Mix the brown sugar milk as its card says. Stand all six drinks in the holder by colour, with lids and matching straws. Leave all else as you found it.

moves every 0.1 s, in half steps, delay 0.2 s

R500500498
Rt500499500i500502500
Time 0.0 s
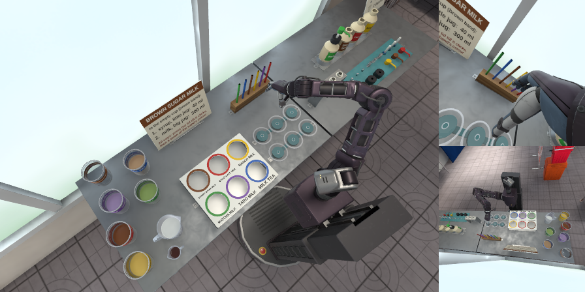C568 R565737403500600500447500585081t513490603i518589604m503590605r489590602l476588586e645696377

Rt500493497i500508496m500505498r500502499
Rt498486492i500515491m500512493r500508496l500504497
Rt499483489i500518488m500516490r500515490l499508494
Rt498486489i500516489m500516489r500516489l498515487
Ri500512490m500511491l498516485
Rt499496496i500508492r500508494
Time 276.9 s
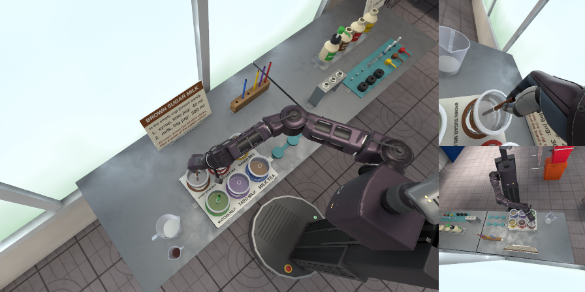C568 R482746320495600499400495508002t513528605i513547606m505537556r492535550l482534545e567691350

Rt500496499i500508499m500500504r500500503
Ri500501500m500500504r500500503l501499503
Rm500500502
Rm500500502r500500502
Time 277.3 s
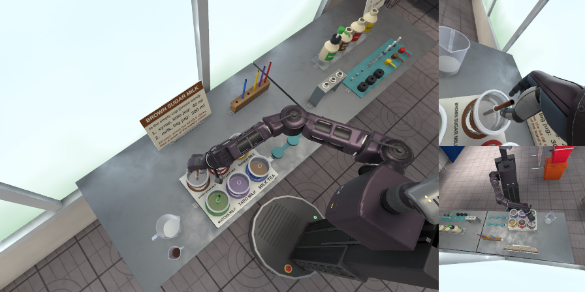C568 R482746320495600499400495508017t513518604i513560605m506536559r492535552l482533548e567691350

Rl500500501
R502494500
R508470509500502500500r500499501
R516446522500506500500
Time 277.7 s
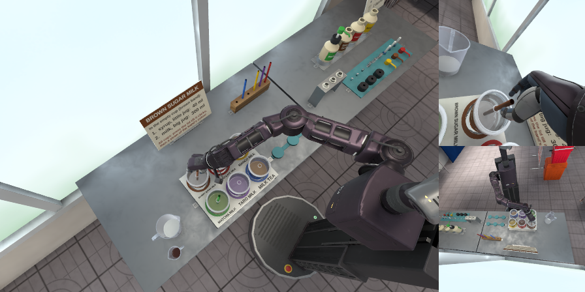C568 R482746320495600499400495508016t513519604i513559606m506536562r492534554l482533549e567691350

R534454555500514500500
R551480584500520500500
R561496603500524498500
R563498605500524498500e559492571
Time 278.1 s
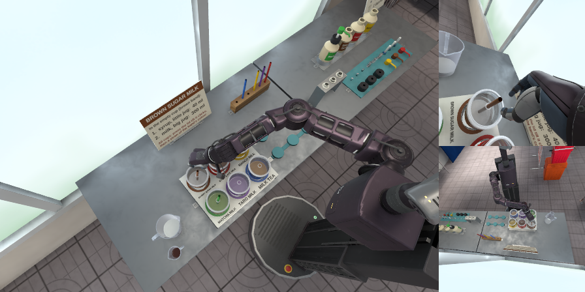C568 R485739325495600499401495512016t513519604i513559606m506536562r492534555l482533550e570687356

R563498603500524498500e567490568
R562498599500524498500e565492560
R560498599500524498500e566494553
R561500603500524498500e567498549
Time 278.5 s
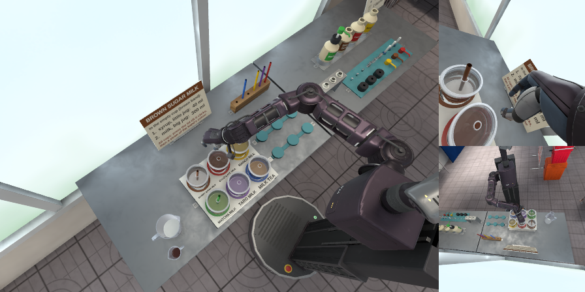C568 R498738346496600500404496529016t513519604i513559606m506536562r492534555l482533550e582686371

R561498603500524498500e566492543
R562498601500526498500
R560496599500524498500
R560498601500524498500
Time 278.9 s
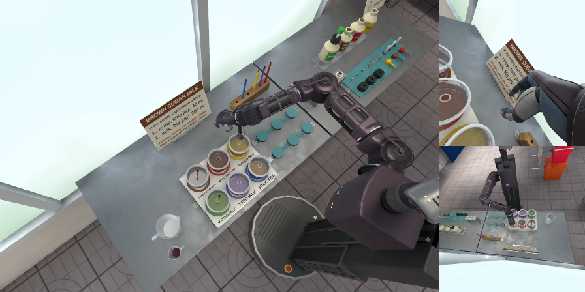C568 R510738367497600500411497545016t513519604i513559606m506536562r492534555l482533550e596685381

R560498601500524498500
R562498601502524498500e556492521
R562498601502524498500
R560496601500524500500
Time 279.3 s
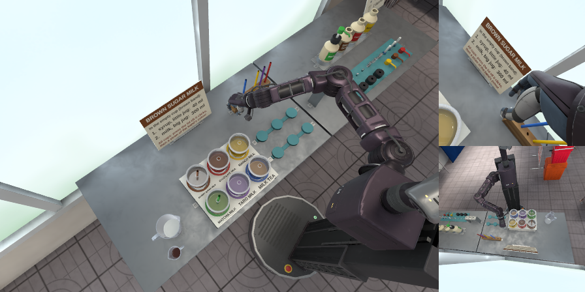C568 R522738388497600499419498559016t513519604i513559606m506536562r492534555l482533550e609685387

R560498601500526498500
R560500601500524498500
R560498601502524498500e534494506
R560496601502524500500
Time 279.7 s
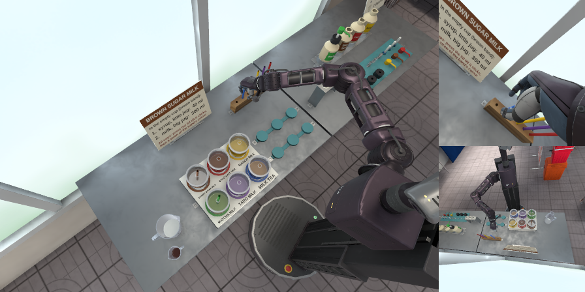C568 R535738409498600500431499572016t513519604i513559606m506536562r492534555l482533550e619684390

R560496601502524500500
R560498601500524498500
R560498601500526498500
R557496594500524498500e493500497
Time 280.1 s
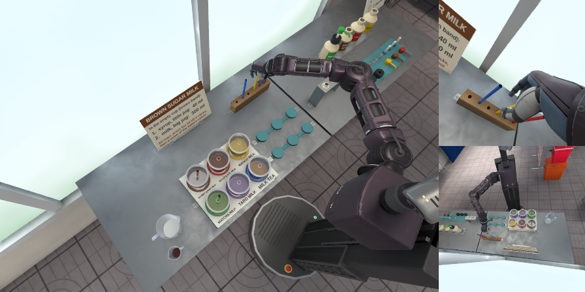C568 R547738431499600500444500583016t513519604i513559606m506536562r492534555l482533550e625684391

R537498559502514500500
R514498522502506500500
R502500500
hold
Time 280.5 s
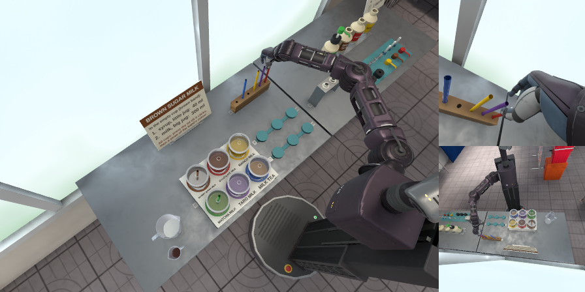C568 R557737449500600499457501590016t513519604i513559606m506536562r492534555l482533550e624684391

hold
R502518500
R503536504502500500500
R502546502
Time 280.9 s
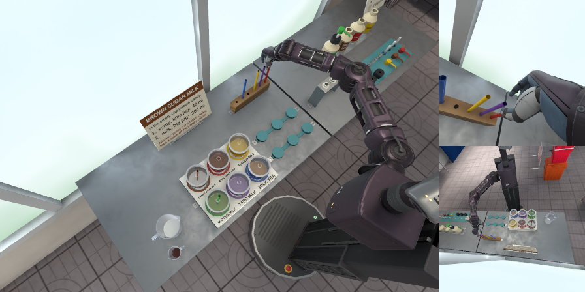C568 R558737449500600500457500590016t513519604i513559606m506536562r492534555l482533550e624685391

R502538500
R499524496
hold
hold
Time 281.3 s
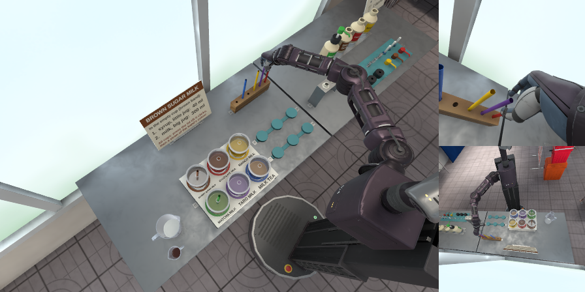C568 R558745450500600500457500590016t513519604i513559606m506536562r492534555l482533550e622688390

R502496498
hold
hold
Rt500504501i500494500
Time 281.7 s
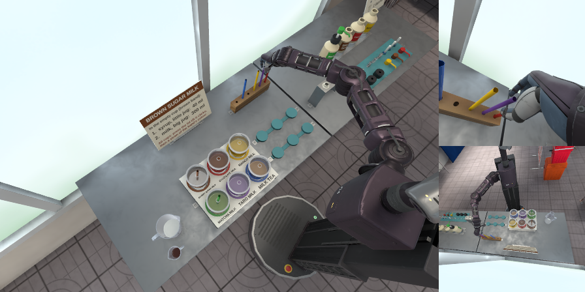C568 R558747450500600500457500590016t513519604i513559606m506536562r492534555l482533550e622689390

hold
Ri500494500
Rt500505500i501494500
Rt500506500i501494500
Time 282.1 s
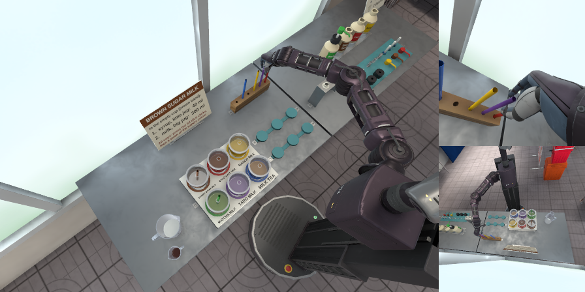C568 R558747450500600500457500590011t513522605i513555606m506536562r492534555l482533550e622689390

Rt500506500i501494500
Rt500506500i501494500
Rt500506499i501494499
Rt500505498i500494498
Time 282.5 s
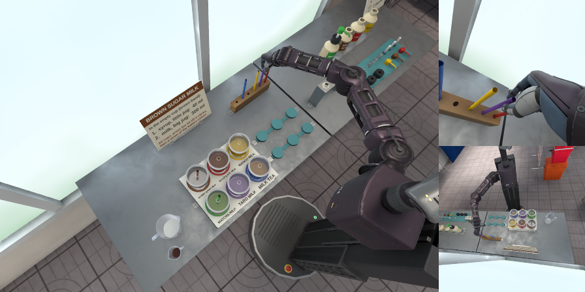C568 R558747450500600500457500590003t513528605i514549606m506536562r492534555l482533550e622689390

Rt501507497i501493497m500500498r500500498l501500498
Rm500500497
Rr500500497
Rm500500497l500500498
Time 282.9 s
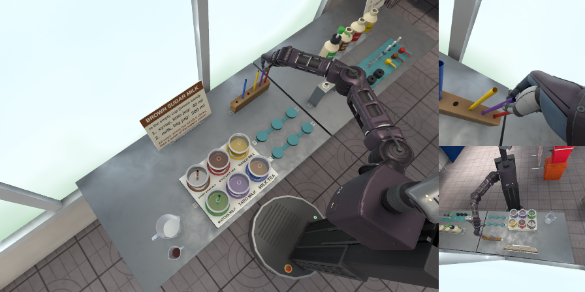C568 R558747450500600500457500590000t513529605i513547606m506536562r492534555l482533550e622689390

hold
Rm500500497r500500498l500500498
hold
R499478496
